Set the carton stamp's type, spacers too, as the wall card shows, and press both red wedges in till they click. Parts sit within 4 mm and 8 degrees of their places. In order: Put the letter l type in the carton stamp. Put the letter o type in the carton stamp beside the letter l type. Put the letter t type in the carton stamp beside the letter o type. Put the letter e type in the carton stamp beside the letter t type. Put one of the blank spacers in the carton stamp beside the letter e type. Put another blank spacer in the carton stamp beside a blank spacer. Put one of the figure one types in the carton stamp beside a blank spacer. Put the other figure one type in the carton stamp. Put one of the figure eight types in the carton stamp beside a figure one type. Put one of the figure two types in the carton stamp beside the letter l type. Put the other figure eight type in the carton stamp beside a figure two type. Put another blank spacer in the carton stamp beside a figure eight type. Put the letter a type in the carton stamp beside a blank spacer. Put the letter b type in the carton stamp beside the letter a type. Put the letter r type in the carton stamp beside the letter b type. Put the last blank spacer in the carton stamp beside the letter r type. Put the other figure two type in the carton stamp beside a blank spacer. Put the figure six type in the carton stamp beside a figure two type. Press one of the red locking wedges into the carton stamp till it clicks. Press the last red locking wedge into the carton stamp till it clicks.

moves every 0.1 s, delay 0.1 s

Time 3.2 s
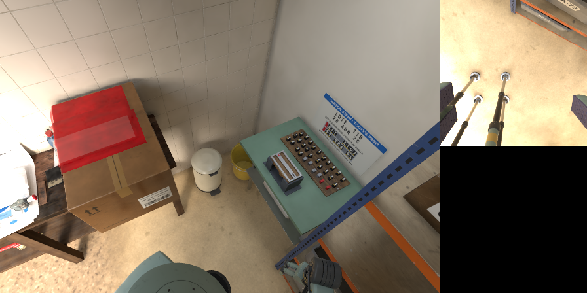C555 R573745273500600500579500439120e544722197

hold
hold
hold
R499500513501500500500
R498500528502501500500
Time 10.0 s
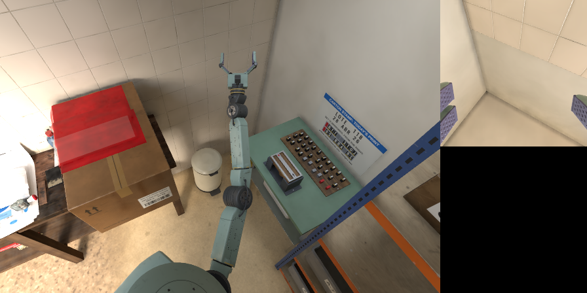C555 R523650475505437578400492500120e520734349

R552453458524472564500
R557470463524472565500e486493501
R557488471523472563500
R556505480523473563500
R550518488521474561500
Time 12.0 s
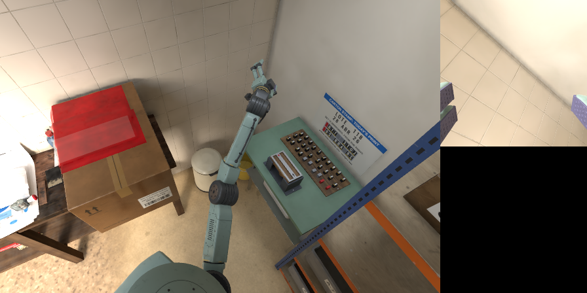C555 R554675468528517595561573469120e505723349

hold
hold
hold
Re507504501
Re513507501
R501500500e516508499
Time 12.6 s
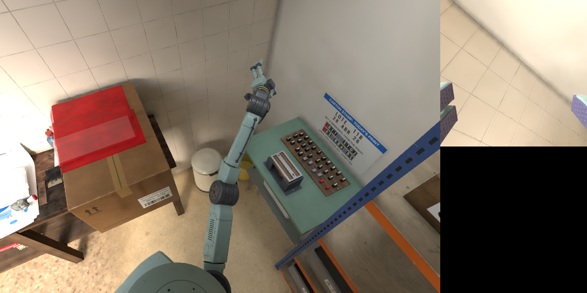C555 R553675468527517595561573469120e506723349

R500500500e516506499
Re516505498
Re517504498
Re517503497
Re517502496
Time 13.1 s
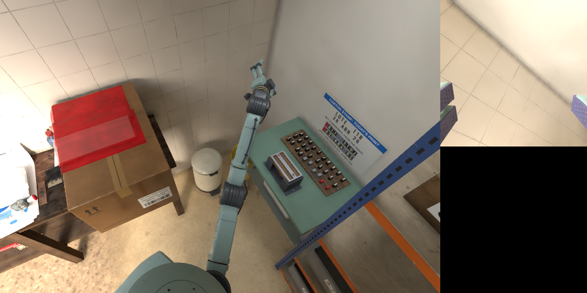C555 R553675468528517594561573469120e515726348

Re517500495
Re517498494
Re516497493
Re515496493
Re515495493
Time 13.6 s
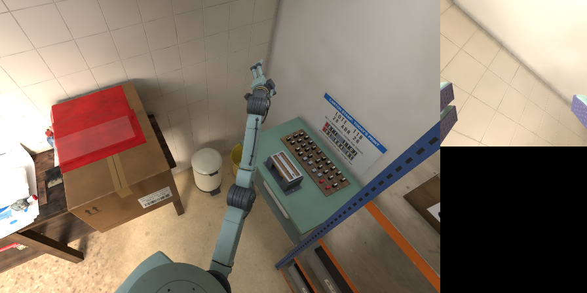C555 R553675468528517594561573469120e523726345

Re514493492
Re513492491
Re512491491
R500500499e512492491
R498503490498500500500e518502491
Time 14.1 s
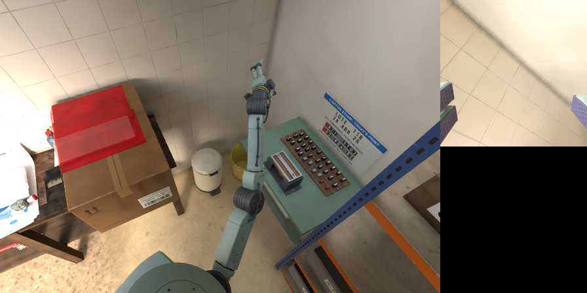C555 R554675468528517594561573469120e530722341

R496507478496500500500e527513490
R493513463493500500500e535520487
R492518450489500500500e537517483
R491519445485501501500
R490520442481501501500
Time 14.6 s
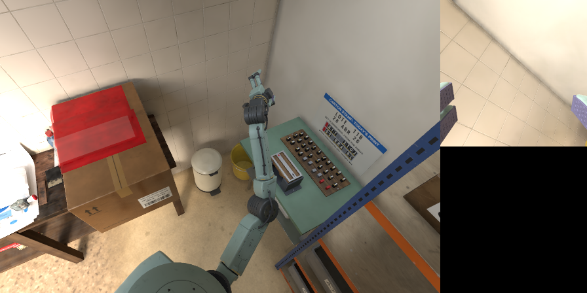C555 R551679456528524593561570463120e545729334

R490520442480501502500
R490520441479501503500e512491486
R490520442479502503500e510488486
R489520440478502504500e512481480
R489519440478502505500e515474470
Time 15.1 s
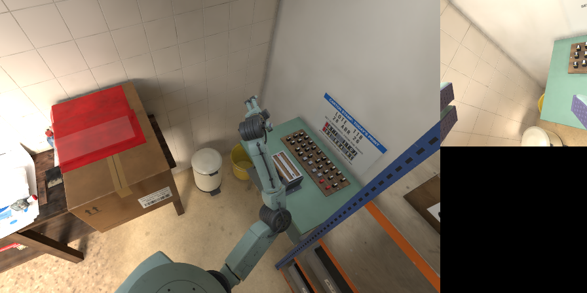C555 R545691423529555578558554439120e555728326

R490519440479501505500e516468462
R490519439479501506500e514467458
R490519440479502507500e510466456
R489519441479502508500e508474462
R488519440480501508500e506479465
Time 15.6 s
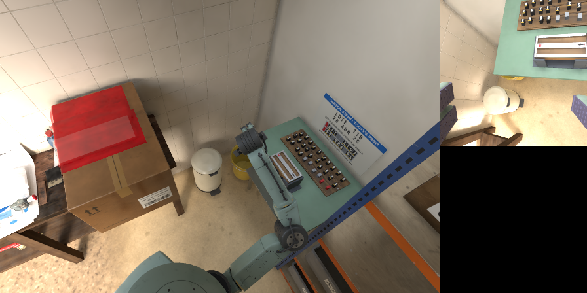C555 R540702392525582552552534421120e563713306

R488518441480501509500e505481461
R489518441481501510500e503481459
R489518440481501510500e503484458
R488518440482501510500e503488459
R489517443484501510500e503493461
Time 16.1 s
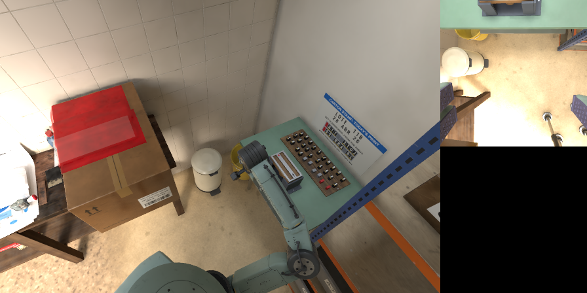C555 R535712364514596524547515413120e566704284

R490515448487501508500e504498464
R492511459491501506500e504502473
R493508471494501504500e504503481
R496504485e502502490
Re501501497
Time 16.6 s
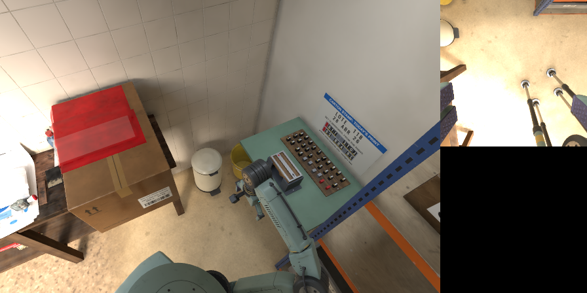C555 R530721336501600501543500410120e569703267

R500499499499499501500
hold
B501500500
B509500500
B524500500
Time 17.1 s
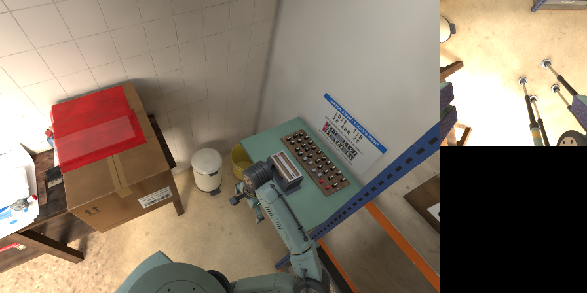C555 R529721335500600500544500410120e569703267

B539500499
B545500499
B543500499
B530500500
B513500500
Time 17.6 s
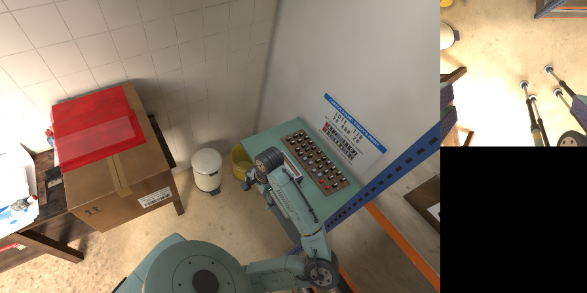C555 R541721349500600499544500410120e580703281

hold
B498500500
B501500500
B503500500
B505500500
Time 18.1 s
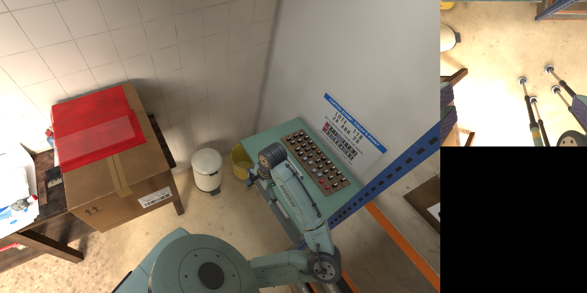C555 R543721352500600500544500410120e582703284

B506500500
B506500500
R500501501 B507500500
B508500500
B508500499
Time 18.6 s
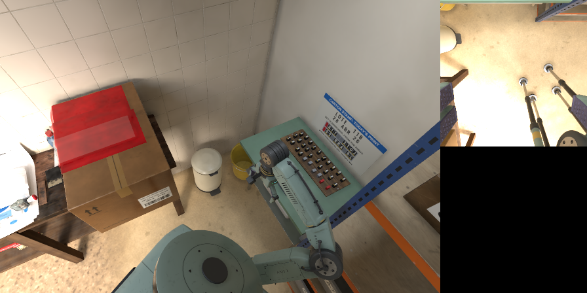C555 R545721354500600500544500410120e584703286

B509500499
B509500500
B510500500
B510500500
B511500500
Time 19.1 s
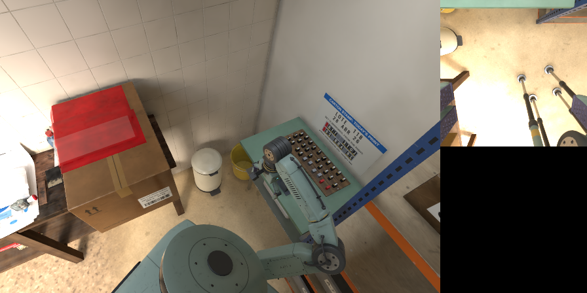C555 R548721358500600500544500410120e587703290

B511500500
B511500500
B511500500
B511500500
B511500500
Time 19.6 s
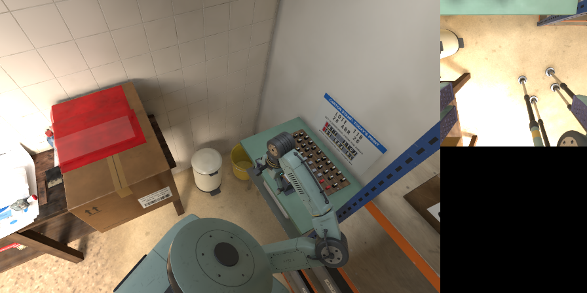C555 R551721363500600500544500410120e591703295

B510500500
B510500499
B510500499
B510500500
B510500500
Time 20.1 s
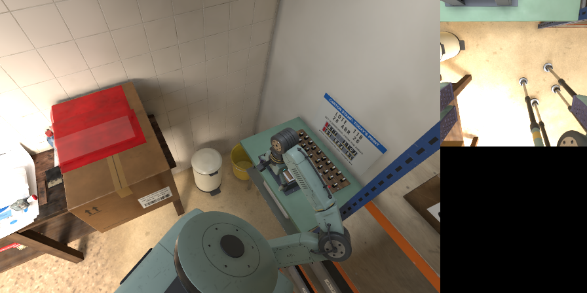C555 R555721366500600500544500410120e594703299

B509500500
B508500500
B507500500
B506500500
B506500500
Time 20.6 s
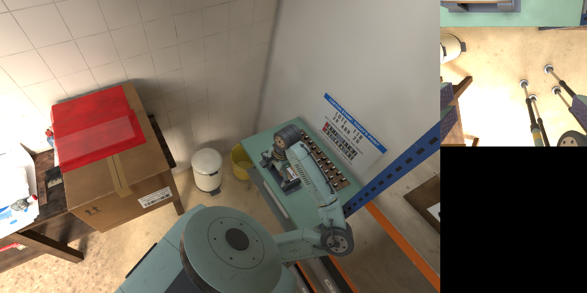C555 R558721370500600500544500410120e597703302

B505500500
B504500500
B503500500
hold
B501500500
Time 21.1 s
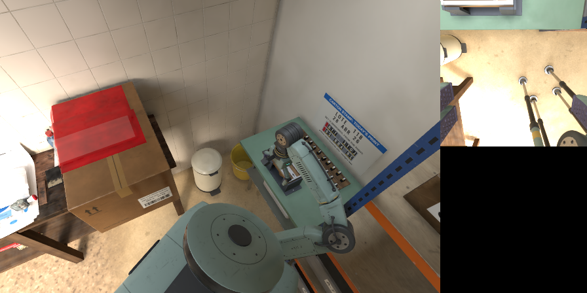C555 R559721372500600500544500410120e599703304

hold
hold
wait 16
B500502500
B500509500
B500519500
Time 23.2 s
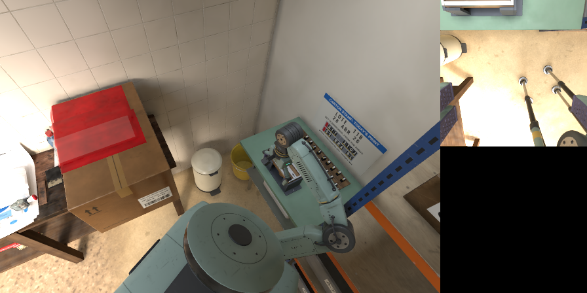C555 R559721373500600500544500410120e599703305

B500528500
B500533500
B500533500
B500529500
B500522500
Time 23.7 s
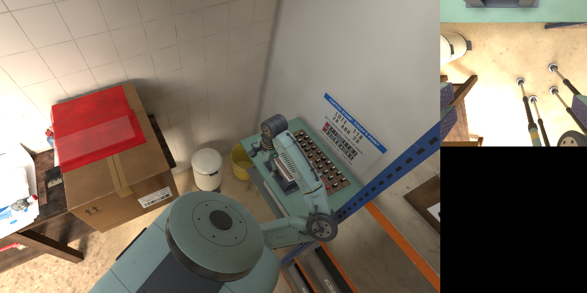C555 R547721382500600500544500410120e588703313

B500512500
hold
hold
hold
hold
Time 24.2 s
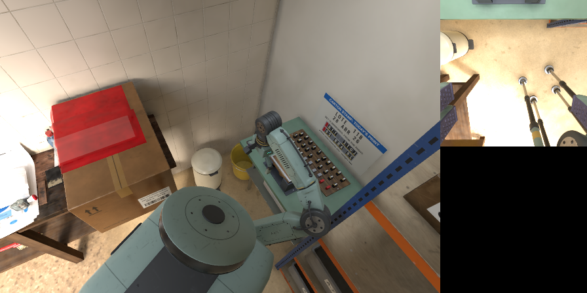C555 R544721385500600500544500410120e583703317

hold
hold
R499500512
R496500526
R491500541
R486500548
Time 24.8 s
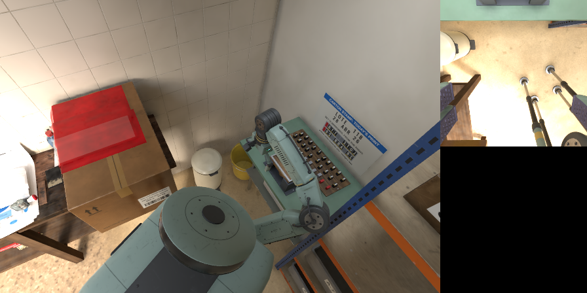C555 R543721390500600499544500410120e582702321

R477500540e488496543
R469501526e490501537
R461502507e493502525
R457504494e494500517
R460510500e494503520
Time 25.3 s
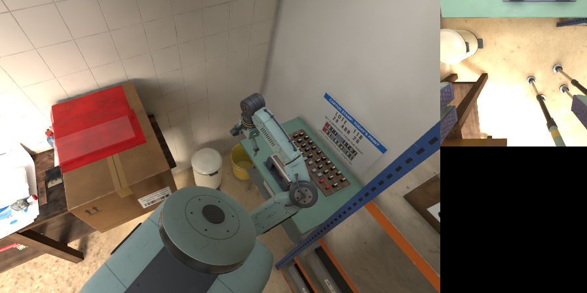C555 R529721406500600499544499410120e576700341

R466519515e494513534
R475528533e492518541
R483531545e489516538
R489532550e487513534
R492533551
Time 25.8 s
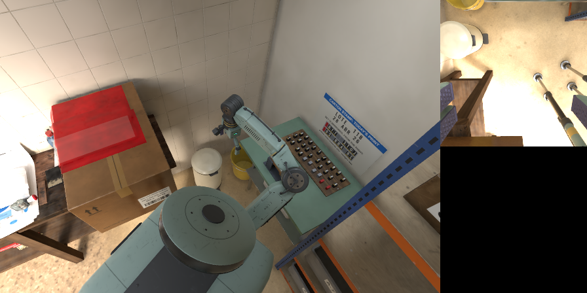C555 R514730414500600499544499410120e571705358

R493532551
R493533552
R493532552502499500500
R493532552
R493533553e473518530
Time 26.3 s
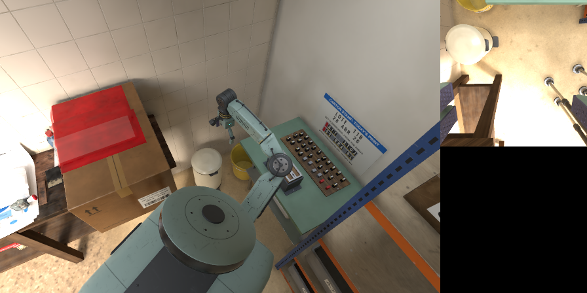C555 R509748441500600498544498410120e561714376

R494533552e470518529
R494532552e466520529
R493533553e461520529
R493532551e456517526
R494528546
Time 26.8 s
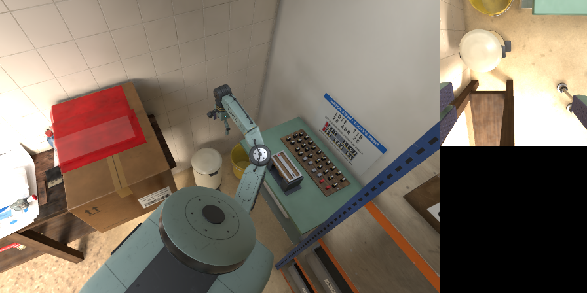C555 R505765469500600498544499410120e543725393

R496522537
R498515526
R501507514
R502502505
hold
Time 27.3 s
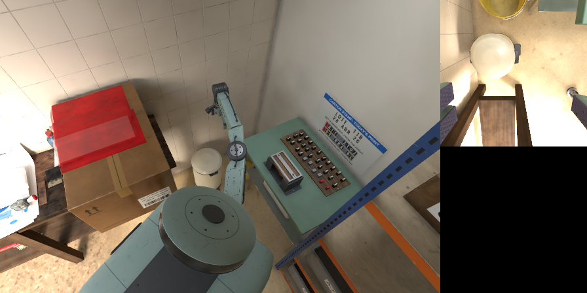C555 R502777488500600499544499410120e521733402

hold
hold
R499498500
R498497501501499500500
R496494503502498500500
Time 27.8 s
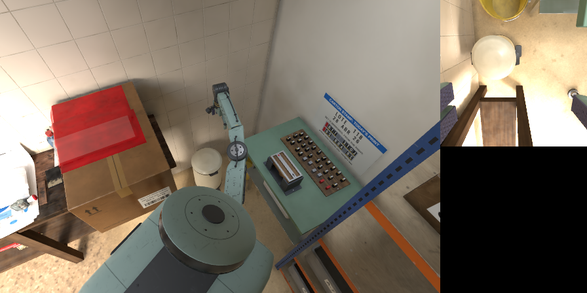C555 R502777488500600500544500410120e522732402

R494491504503498500500
R491488505504497499500
R490485506505496499500e494498501
R488481507506495499500e493498501
R487479507507496499500e494498501
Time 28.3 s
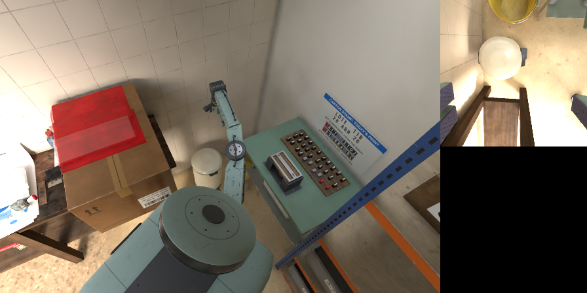C555 R498771490501600506549505413120e520731401

R485475508508495499500e493496501
R484472509508495499500e490495499
R484469509509495498500e490493499
R484467509510495498500e491494498
R484463509511495499500e492494497
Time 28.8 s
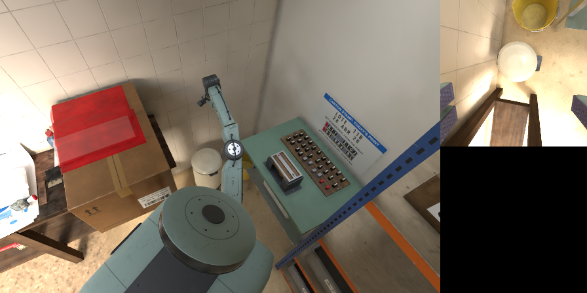C555 R491758495502598520556516419120e515728401

R485460508512496500500e493494499
R486457507512496500500e492494498
R489455507512497500500e490494497
R491455506512498500500e489494497
R494456505512499500500e491494497
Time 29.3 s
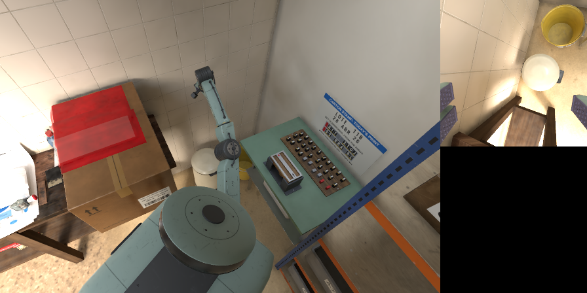C555 R483736499500592540563531429120e510724400

R497455503512500500500e492495497
R501456502512501501500e493495499
R505458502511501502500e492495498
R509462501509502502500e491494497
R513467500508504502500e491496498
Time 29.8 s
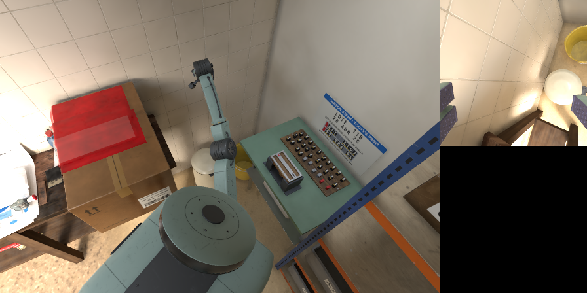C555 R482713500498581558562547437120e505721399

R516472499507505503500e491498500
R518477499505505503500e491498498
R520483499503505503500e491496497
R520490499502506503500e491498498
R521497499500506503500e491499498
